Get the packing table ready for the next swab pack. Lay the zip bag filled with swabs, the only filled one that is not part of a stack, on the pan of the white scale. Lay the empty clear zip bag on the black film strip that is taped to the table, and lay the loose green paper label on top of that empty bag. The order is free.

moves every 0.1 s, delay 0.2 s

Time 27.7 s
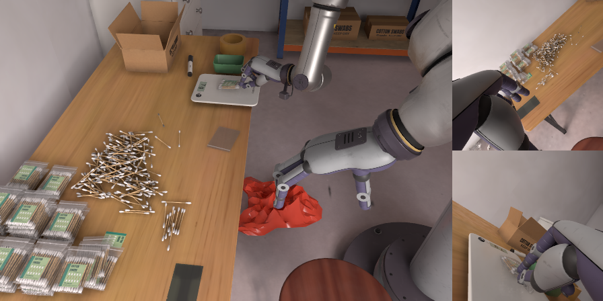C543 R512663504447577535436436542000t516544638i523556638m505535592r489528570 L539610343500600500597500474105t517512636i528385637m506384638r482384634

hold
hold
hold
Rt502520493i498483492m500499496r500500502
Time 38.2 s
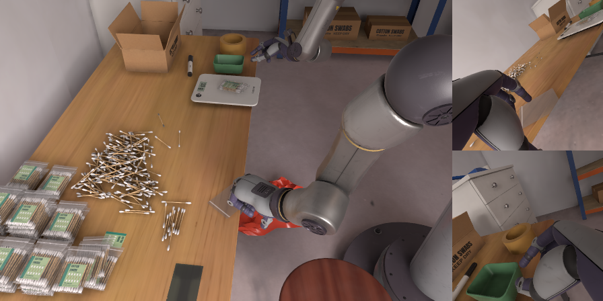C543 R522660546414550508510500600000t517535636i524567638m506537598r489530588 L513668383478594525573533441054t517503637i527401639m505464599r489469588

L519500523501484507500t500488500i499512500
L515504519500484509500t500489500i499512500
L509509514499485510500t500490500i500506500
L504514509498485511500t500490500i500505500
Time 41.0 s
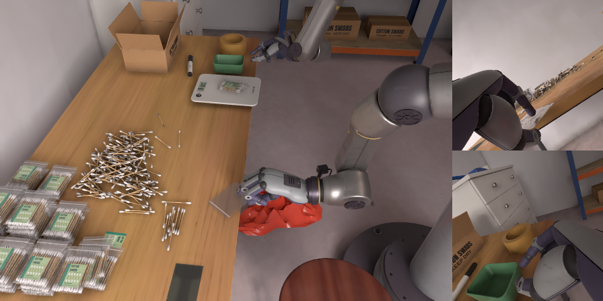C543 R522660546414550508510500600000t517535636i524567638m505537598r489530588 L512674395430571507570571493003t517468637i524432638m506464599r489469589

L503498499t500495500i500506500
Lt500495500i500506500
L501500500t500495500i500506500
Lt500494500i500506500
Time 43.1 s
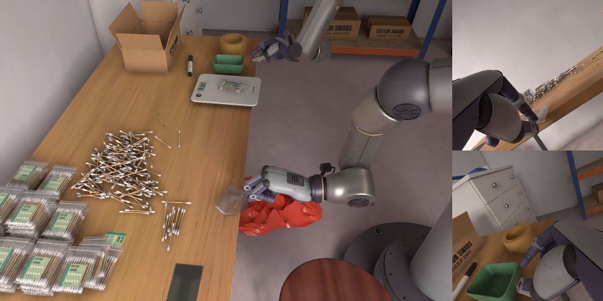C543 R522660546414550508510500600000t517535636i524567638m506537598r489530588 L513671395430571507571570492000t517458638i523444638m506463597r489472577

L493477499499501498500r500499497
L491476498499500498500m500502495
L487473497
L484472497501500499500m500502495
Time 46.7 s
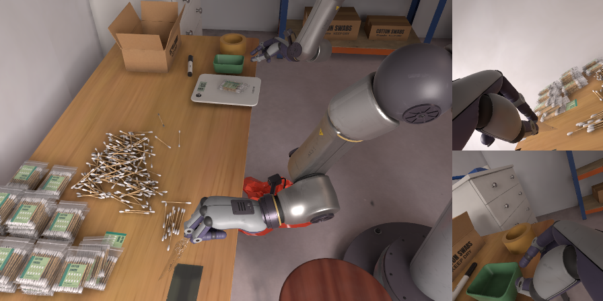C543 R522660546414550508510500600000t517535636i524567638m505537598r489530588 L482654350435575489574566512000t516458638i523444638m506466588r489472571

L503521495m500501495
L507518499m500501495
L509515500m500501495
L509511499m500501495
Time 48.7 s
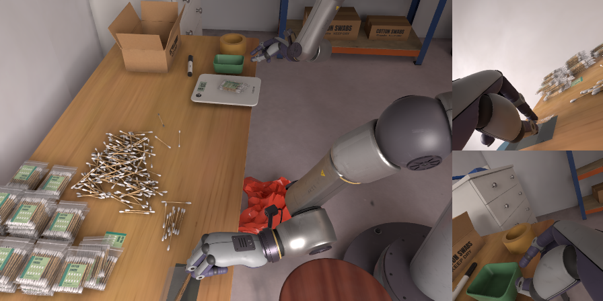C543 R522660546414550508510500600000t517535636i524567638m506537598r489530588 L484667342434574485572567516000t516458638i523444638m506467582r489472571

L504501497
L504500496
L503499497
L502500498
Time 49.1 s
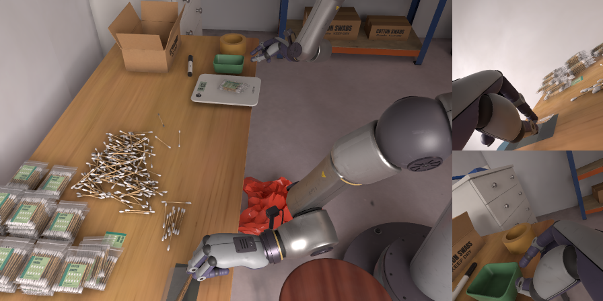C543 R522660546414550508510500600000t517535636i524567638m505537598r489530588 L485668341434574485572567516000t516458638i523444638m506467582r489472571

hold
L500500500
hold
hold
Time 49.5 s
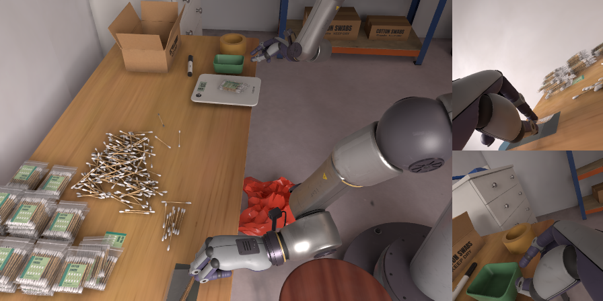C543 R522660546414550508510500600000t517535636i524567638m506537598r489530588 L486668340434574485572567516000t516458638i523444638m506467582r489472571

Lt502483494i499515494
Lt501489496i499508496m500500502r500500505
L500499500t501500498i501496500m500500507r500499512
Lt501506499i501490500m500497514r500499514
Lt500508499i501487500r500498512
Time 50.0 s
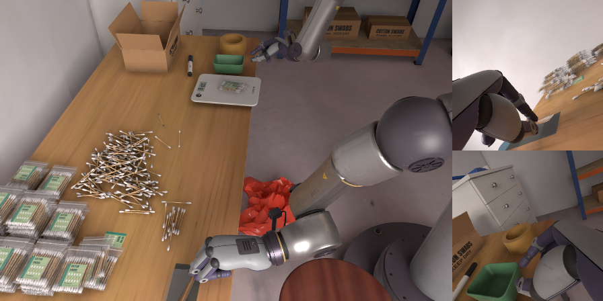C543 R522660546414550508510500600000t517535636i524567638m506537598r489530588 L486668341434574485572567516000t516458638i523444638m505467583r489472573

Li501491500r500498508
Lt499504500i500497500m500499505
Lm500499503
hold
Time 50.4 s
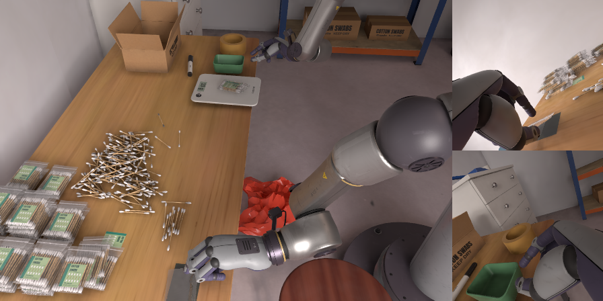C543 R522660546414550508510500600000t517535636i524567638m506537598r489530588 L486667341434574485572567516000t517465636i524432638m506465596r489470587

hold
L500499500t500499500
L501499500
L503498501
L510498503
L516497505
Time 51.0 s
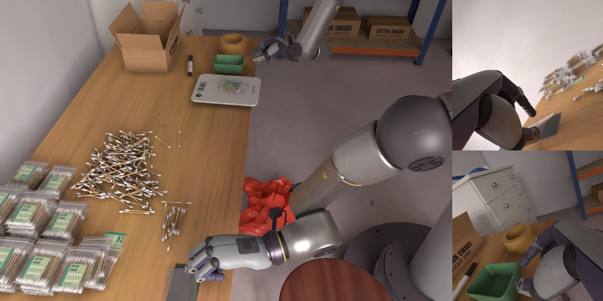C543 R522660546414550508510500600000t517535636i524567638m506537598r489530588 L486667341434574485572567516000t517465637i524433638m506464598r489470588

L520497506
L521494506
L523487506
L524481507
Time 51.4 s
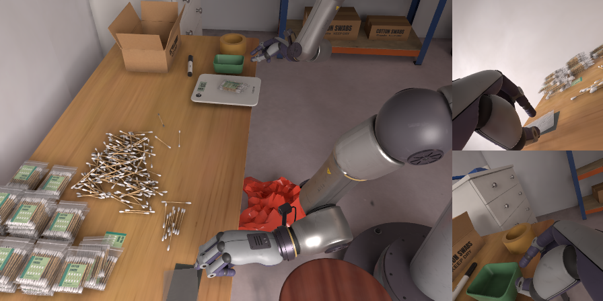C543 R522660546414550508510500600000t517535636i524567638m506537598r489530588 L492666343434574486572567516000t517465637i524433638m506464598r489470588

L521483506
L514489504499500500500
L507494502
hold
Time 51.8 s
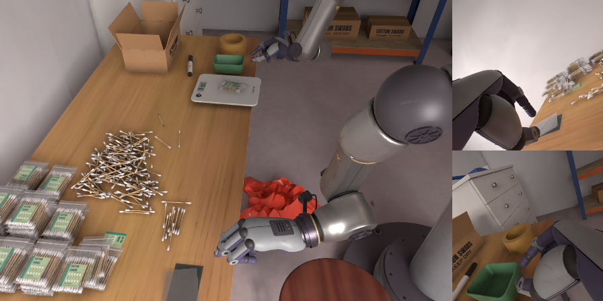C543 R522660546414550508510500600000t517535636i524567638m505537598r489530588 L502659346434574486572567516000t517465637i524433638m505464598r489470588

hold
hold
Rt500498501i500503501m500500502
Rt499488503i501516503m500509514
Rt500472503i503529503m500529531
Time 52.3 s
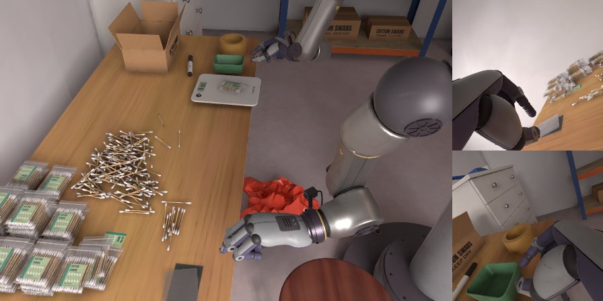C543 R522660546414550508510500600000t517535637i524567638m505537598r489530588 L503658346434574485572567516000t517465637i524433638m506464598r489470588

Rt501465500i504539499m500560536
Rt501465496i503530497m500568525
Rt500476496i502520496
Ri501510498m500527501
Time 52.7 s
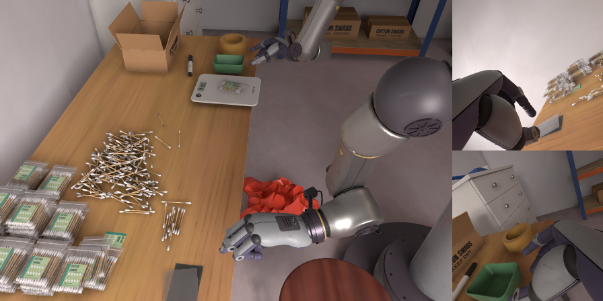C543 R522660546414550508510500600066t517506639i527601641m505576634r489530588 L503658346434574485572567516000t517465637i524433638m505464598r489470588

hold
hold
hold
hold
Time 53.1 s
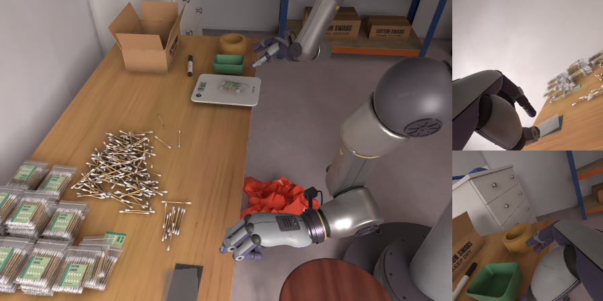C543 R522660546414550508510500600106t516488636i528615637m506615638r489530588 L503658346434574485572567516000t517465637i524433638m506464598r489470588

Lt499504501i501494501m500498504
Lt499517503i502479503m500485520
Lt500532502i503463501m500466532
Lt501538500i504461499m500437535
Lt501530497m500443522
Lt500520496i501486497
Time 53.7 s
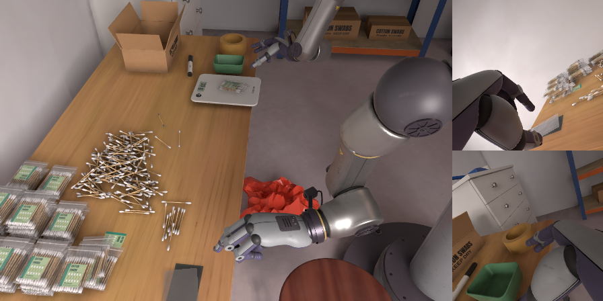C543 R522660546414550508510500600106t516488636i528615637m505616638r489530588 L503658346434574485572567516031t516479639i526414641m505451616r489470588

Li501494498m500476500
hold
hold
R492504501t500507501i500497501m500497500
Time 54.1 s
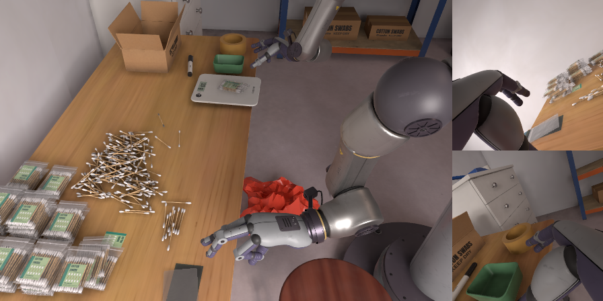C543 R522660546414550508510500600106t516488636i528615637m505616638r489530588 L503658346434574485572567516104t517511636i528386638m506393638r489470588

R484508502t500509501i499492501m500492500
R483510502t500508501i499488501m500489500
R485509502t500506500i500495500m500496500
R486508502i500497500m500496500
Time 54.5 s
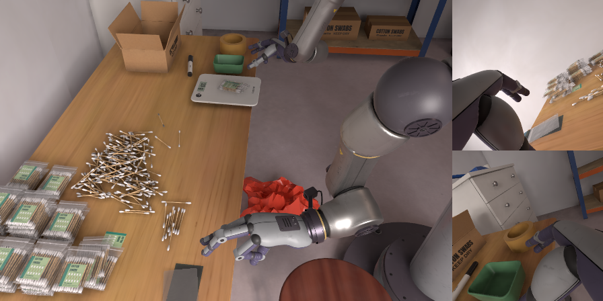C543 R519662547414550508510500600103t517493637i528612638m505613638r489530588 L503658346434574485572567516105t516512635i528385637m506385638r489470588

R486508501i500501500m500499500
R487507501t500508501i500496501m500494500r500499497
R489506501t500501500i500500499m500501500r500501500
R494503501t500499500i500498500m500499500r500500501
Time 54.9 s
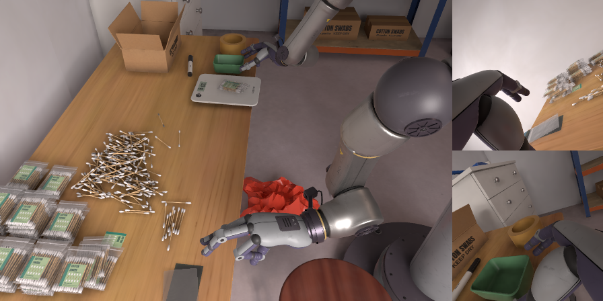C543 R512666547414550508510500600090t517499637i527606638m505606638r489530588 L503658346434574485572567516105t516512635i528385637m505385638r489470588

Rr500501501
Ri500499500
Rt500503500i500498500m500498500
Rt500509500i499493500m500493500
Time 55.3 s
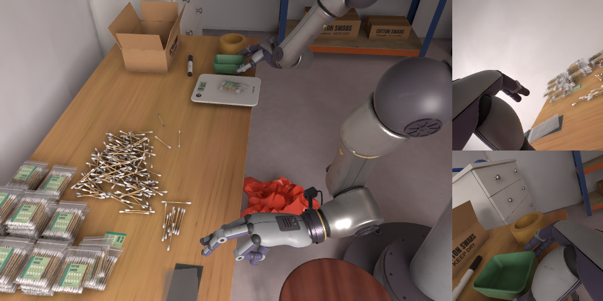C543 R509667547414550508510500600088t516500637i527604638m505604638r489531588 L503658346434574485572567516105t516512635i528385637m505385638r489470588

Rt500512500i499489500m500488500
Rt500511500i499489500m500488500
Rt500504500i500497500m500495500
Rt500499500i500501500
Rt500509500i500497500m500496499r500499498
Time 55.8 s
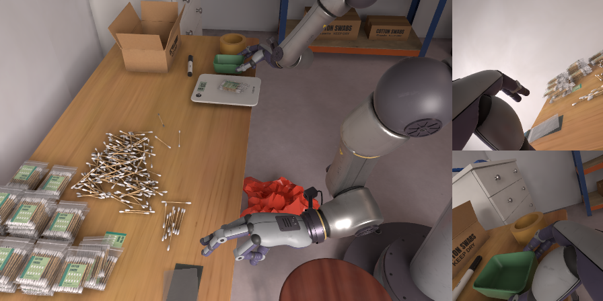C543 R509667548414550508510500600070t517509637i527595638m506594638r489531588 L503658346434574485572567516105t516512635i528385637m506385638r489470588

Rt501519499i499492500m500491498r500498495
Rt501526497i499488499m500488497
Rt501524497r500499495
Rt501525497i499487499m500487498r500499495
Rr500499495
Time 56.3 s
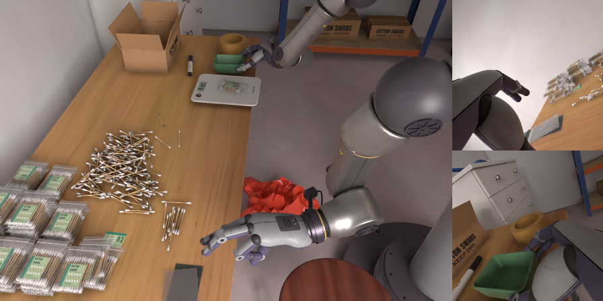C543 R509667548414550508510500600067t517511637i526595638m506593638r489529583 L503658346434574485572567516105t516512635i528385637m505385638r489470588

Rt501524497r500499495
R500498500r500499495
R501487500t502523497r500499495
R502474500499500499500r500500495
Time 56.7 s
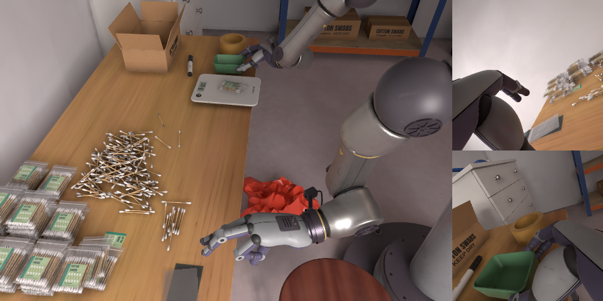C543 R509667548414550508510500600067t516511637i526595638m506593638r489528577 L503658346434574485572567516105t516512635i528385637m506385638r489470588

R502464500
R503460498m500488498r500500497
R504460491499496499500
R506463483499492498500t501522498i499488500
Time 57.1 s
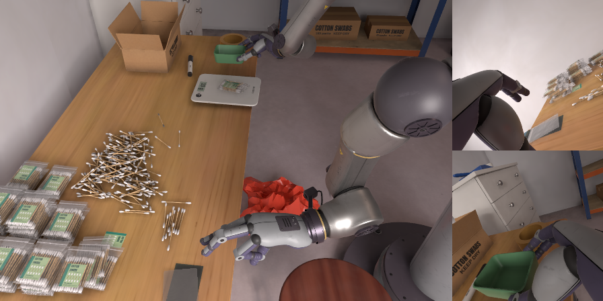C543 R510655548414551508510501600067t517510637i526594638m506593638r489528572 L503658346434574485572567516105t516512635i528385637m505385638r489470588

R507475474498488497500
R506488466497485496500t501521498
R506496463496483496500t501522498
R507500461495482496500 L500499501501501499500t500492502i500503501m500503500
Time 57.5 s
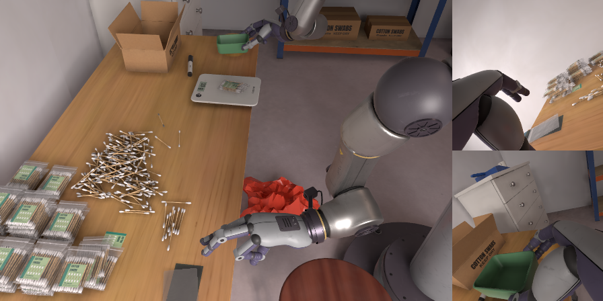C543 R513642538416554496497503600067t517510637i526594638m505593638r489528571 L503658346434574485572567516105t516512635i528385637m505385638r489470588

R507502461495482497500 L502495507507504498500t500490502i500505501m500505500
R506502461495483498500t501523497 L504490514512507497500t500491501
R505503460495483499500 L504487517515509495500t500496500i500504500m500505500
R503502460494482500500 L504487517516509495500i500504500m500505500
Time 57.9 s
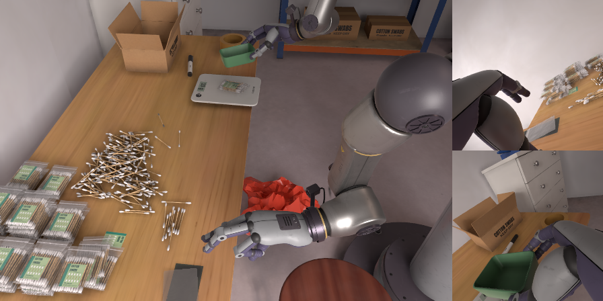C543 R517642520424558471472510595067t517510637i526594638m506593638r489528571 L504656349435576493574565517100t517505637i528389638m506388638r489470588

R499503459495482500500 L505488517516509495500i500504500m500505500
R496504460496482501500 L505488518516508495500t500497500i500501500m500501500r500500499
R494506458496482502500 L504487519516508494500t500492501i500502500m500503500r500501496
R493505460496483502500 L504488519516508494500t500501500m500501500r500499500
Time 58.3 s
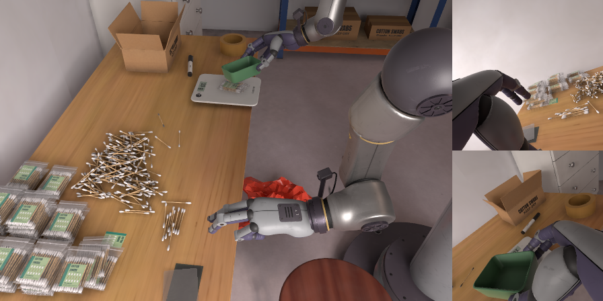C543 R518643501435556449448516584067t517510637i526594638m505593638r489528571 L506651358442579520581555521093t517503637i528393638m505393638r489470588

R491505460496483502500 L504488519516508494500t500503500i500501500m500501500r500500501
R491505459497482503500 L504487520516509493500
R492505459498482504500 L504487520515508493500r500500501
R492504459498482504500 L504487521515508493500
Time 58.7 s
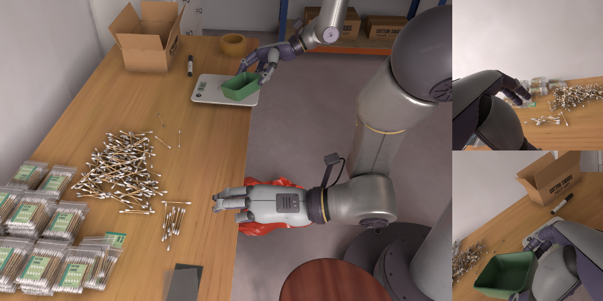C543 R516645482449551430428519566067t517510637i526594638m505593638r489528571 L508645367452576545588542523091t516502637i527395638m505395638r489469588

R491504461499483504500 L504488524515509492500
R491505460499483504500 L503489525514509491500
R491504461500483504500 L503495526513509491500
R492504460501483505500 L501501528514509490500
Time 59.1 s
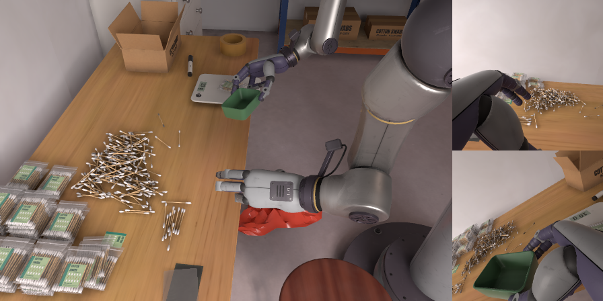C543 R514647464467547418412516544067t517510637i526594638m506593638r489528571 L511639378468568566595526519092t516503637i527395638m506395638r489469588

R492504461501483505500 L500508529513508489500
R492503462502484505500 L499514529511508490500
R492503461503484505500 L498515526509507491500
R492503463503484505500 L498512520506505493500
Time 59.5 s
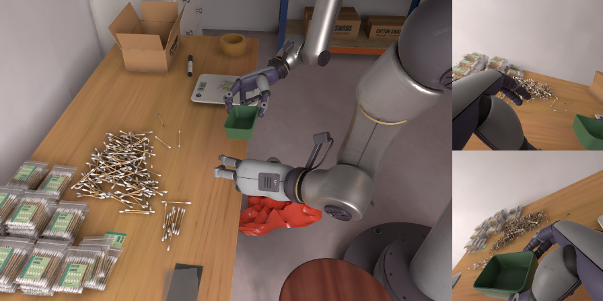C543 R512649446486546412402509520067t517510637i526594638m505593638r489528571 L512640392487556582599509510092t516503637i527395638m506395638r489469588

R493502470503487505500t500522497 L499507511503503497500
R495501478502491504500
R498501488501495502500
L500500500
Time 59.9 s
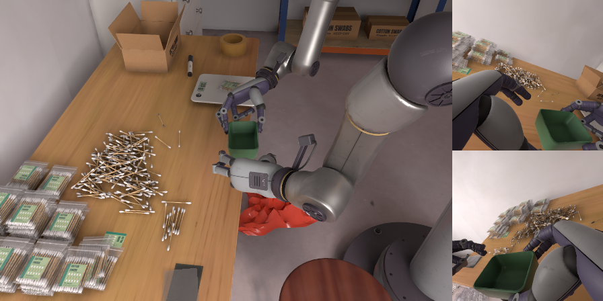C543 R510650432502550413400501499067t516510637i526594638m505593638r489528571 L511645399497550586600500504092t516503637i527395638m505395638r489469588

Rt501521498i499489499m500489498
hold
L500501502t500498500i500502500m500502500
L500506509501500499500t500497500i500501500r500500499
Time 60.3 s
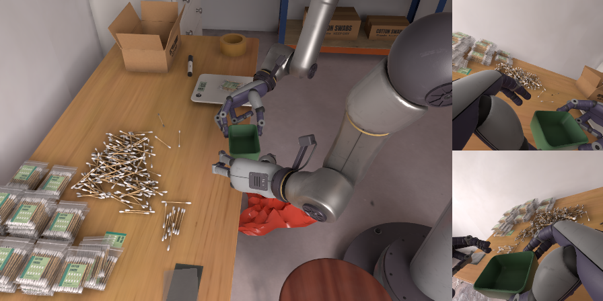C543 R510650430504550414400500496067t516510637i526594638m505593638r489528571 L511644399497550586600500504092t516503637i527395638m506395638r489469588

Rt502520499i499490500m500490499 L501510517t500491501i500503500m500505500r500501496
Rt502519499 L501511519t500499500i500499500m500501500r500500499
Ri499491500 L500510517500499500500i500500499m500499500r500500501
Rt501521498i499490500m500489498 L499508514m500498500
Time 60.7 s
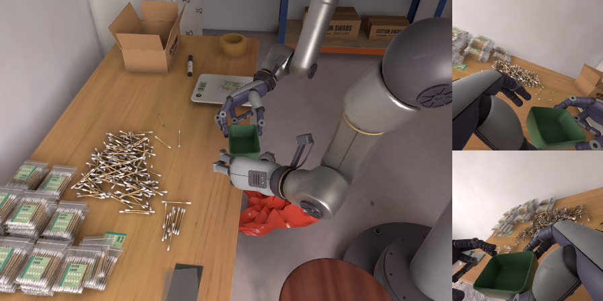C543 R510650430504550414400500496067t516510637i526594638m505593638r489528571 L511647404497550587600499503084t517498637i527397638m506398638r489470586

Rt501523498i499489500 L500507513i500501500
Rt501523497i499488499m500488497 L500505508
Lt500501500
Rt502524497
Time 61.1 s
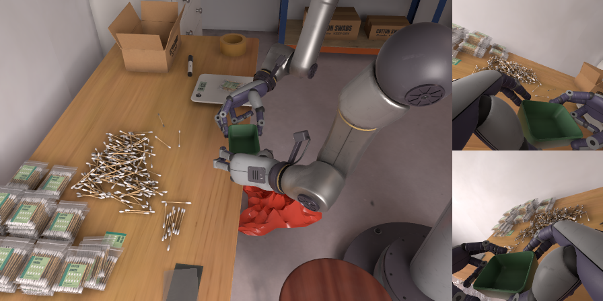C543 R510650430504550414400500496067t516510637i526594638m506593638r489528571 L511651410497550587600499504087t516500637i527396638m505396638r489470588

Lt500498500i500502500m500503500
Rt501523497m500489498 Lt500492500i499508500m500508500
Lt500489500i499511500m500512500
Rt501522498i499490500m500490499 Lt500489500i499511500m500511500
Lt500497500i500499500m500505500
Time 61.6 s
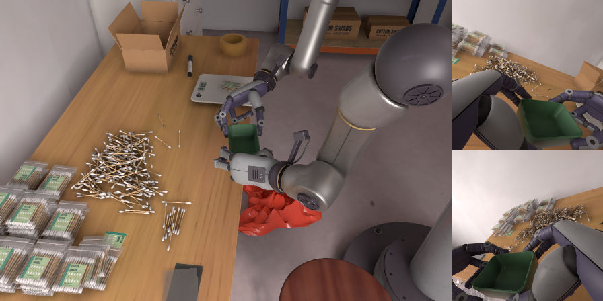C543 R510650430504550414400500496067t516510637i526594638m506592638r489528571 L511651410496550587600499504078t516496637i527401638m506401638r489470588

Rt502521499 Lt500501500i500499500m500501500
Rt502520498m500490498 Lt500491500i500504500m500505499r500500498
Rt502521498 Lt501480499i499511500m500510498r500502495
Rt502523498m500489498 Lt502473497i499514499m500514497
Lm500514497r500501495
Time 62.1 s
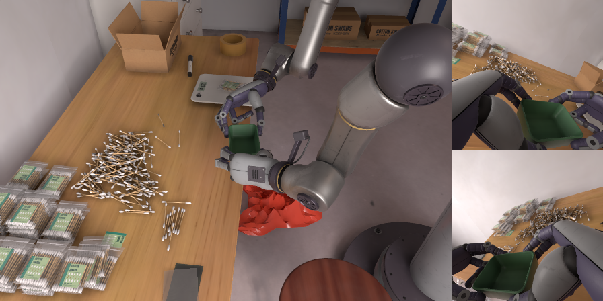C543 R510650430504550414400500496067t516510637i526594638m506592638r489528571 L511651410496550587600499504068t516491637i526405638m505407638r489470587

Ri499489500 Lt502474496i499515499m500516497r500501495
Lr500501495
Lm500515497r500501495
Rt502518499i499492500m500491499 Lt501476497i499513499m500514497r500501495
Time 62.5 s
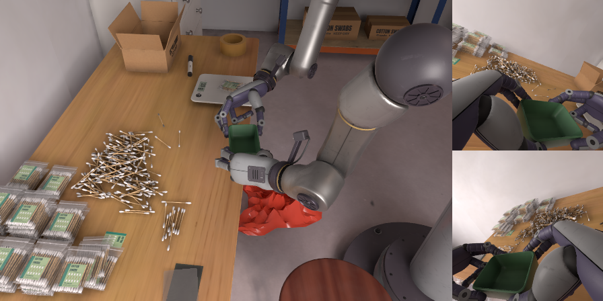C543 R510650430504550414400500496067t516510637i526594638m506592638r489528571 L511651410496550587600499504066t517489637i526406638m506408638r489471581

Rt500506500i500497500m500497500 Lt501478497m500513497r500501495
Rt500499500i500501500m500501500 Lt501479498i499512499m500512498r500501495
Rt500499500i500501500m500501500 Lt501480498i499511499r500500496
Rt500499500i500502500m500502500 Lt501480498m500511498r500499497
Rt500498500i500503500m500503500 Li499510500r500499498
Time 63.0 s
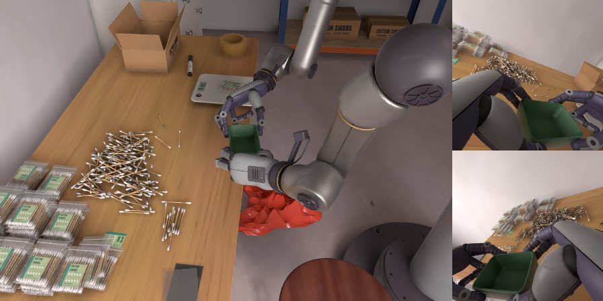C543 R510650430504550414400500496069t516508637i526594638m505593638r489528571 L511651410496550587600499504066t517490637i526407638m506408637r489473574

Rt500495500i501506500m500507500r500500503 Lt501481499m500510499
Rt500488500i501511500m500511500r500501510 Li499509500r500500499
Rt500491500i501508500
Rr500502510 Lt501480498i499510500m500511498
Rr500502509 Lt501479498
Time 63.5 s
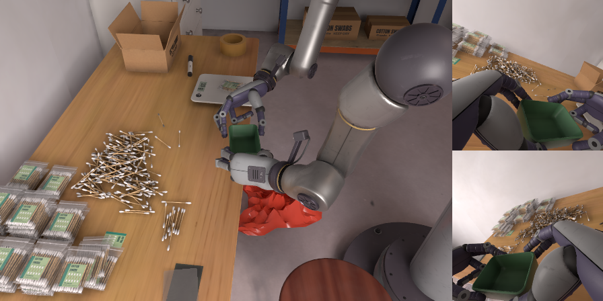C543 R510650430504550414400500496082t516502637i527601639m505600638r489528574 L511651410496550587600499504066t517490637i526407638m506408638r489472571

Rr500502507 Lt501478498i499511500
Li499511499
Rt501501500r500501502 Lt501477497m500512497
hold
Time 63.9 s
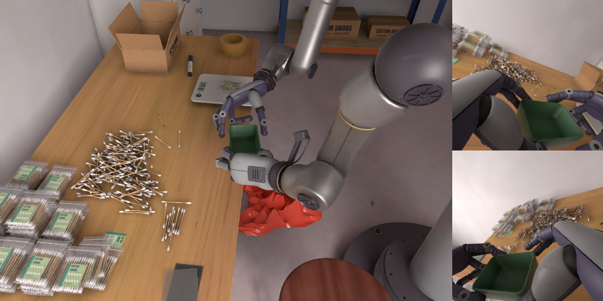C543 R510650430504550414400500496093t516497637i527606638m505605638r489530586 L511651410496550587600499504066t517490637i526406638m506408638r489472570

L500500498
L500499487t500478498m500511498
L500498475
L498497467501500498500t500480498i500510499m500510498
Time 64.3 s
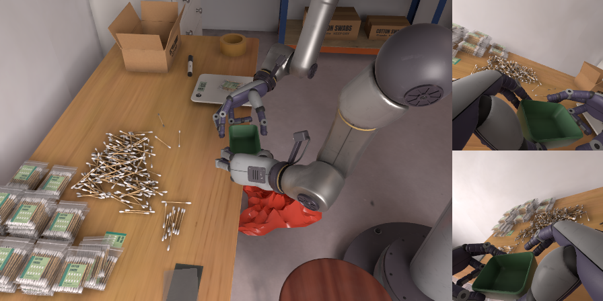C543 R510650430504550413400500496092t517498637i527606638m506605638r489531588 L511651409496550587600499504066t517490637i526407638m506409638r489472570

L494497466501500495500
L485496467501499491500
L477495468502498486500t501481498i500509500
L471495469501497484500
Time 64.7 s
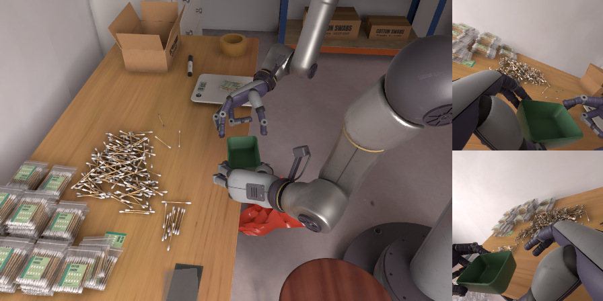C543 R510650430504550413400500496092t517498637i527606638m506605638r489531588 L510650395499549587600494505066t516491637i526407638m506408638r489472570

L468494470498495483500t501482499i500508500m500509499
L470494474495494484500
L470493474493492485500
L472494475492490487500
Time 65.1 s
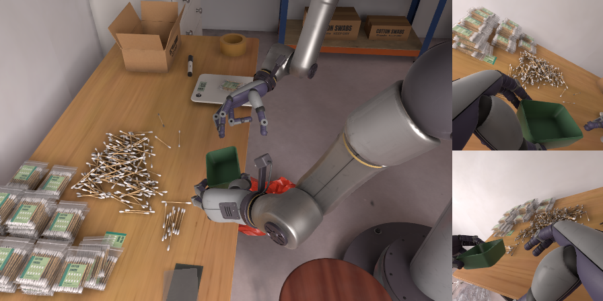C543 R510650430504550414400500496092t517498637i527606638m505605638r489531588 L498648382505549587595470511066t516491637i526407638m505408638r489472570

L472494477491489489500t502481498i500509500m500510498
L473494478490488490500
L475493479490487492500
L476494479490486494500
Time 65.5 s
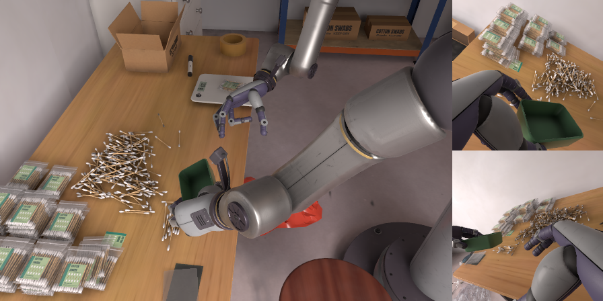C543 R510650430504550414400500496092t517498637i527606638m505605638r489531588 L486646371503558581585455529066t516490637i526407638m505408638r489472570

L477495480491486495500
L481496485493488497500
L487499492495492499500
L492500496497496499500
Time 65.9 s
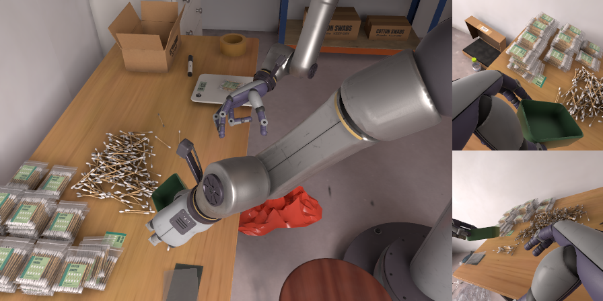C543 R510650430504550414400500496092t517498637i527606638m506605638r489531588 L476644361493569572572453551066t517490637i526406638m505408638r489472570

L496500498499498500500
Lt500482499
hold
hold
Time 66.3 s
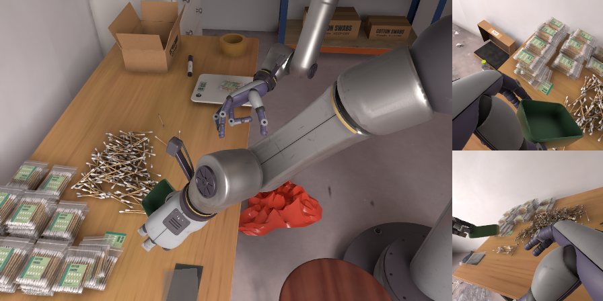C543 R510650430504550414400500496092t517498637i527606638m506605638r489531588 L473644359490571569569455557066t517490637i526406638m506408638r489472570

L492505500499496501500
L484510499498493501500t501480498
L481514499498491503500
L479514498498490504500
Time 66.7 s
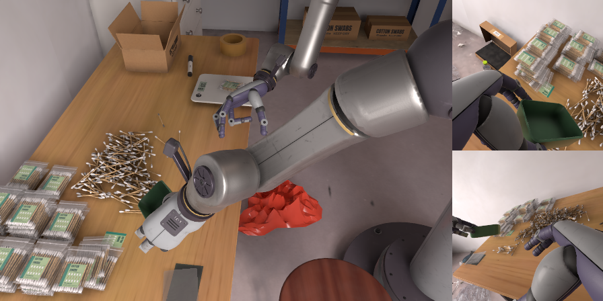C543 R510650430504550414400500496092t517498637i527606638m506605638r489531588 L470645359487572568567456560066t516491637i526407638m505408638r489472570

L479515498498489505500
L480514499499489507500
L483512500499490507500
L488509499499491507500
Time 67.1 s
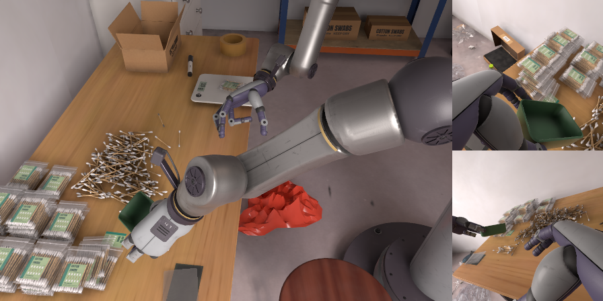C543 R510650430504550414400500496092t517498637i527606638m506605638r489531588 L461651358473573563559461570066t516490637i526407638m505408638r489472570

L493505500
hold
hold
hold
